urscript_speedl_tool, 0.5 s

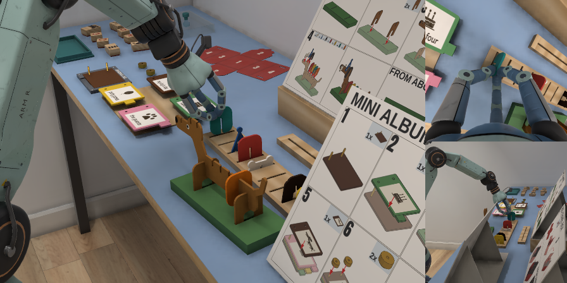R -28 555 1196, 42 88 21, 44 0 -90, 0, tips 0 -9 146, 5 5 145, -6 5 144. Base. Camera 1429, -3 46 89, 100 5 0

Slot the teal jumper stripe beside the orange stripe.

speedl(in_tool([0.014, 0.123, -0.139, 0.03, 0.01, -0.06]), a=5)
rq_move(222)
set_thumb([0.000, 0.000, 0.000])
set_index([0.000, 0.000, 0.000])
set_middle([0.000, 0.000, 0.000])
set_base([0.000, 0.000, 0.000])
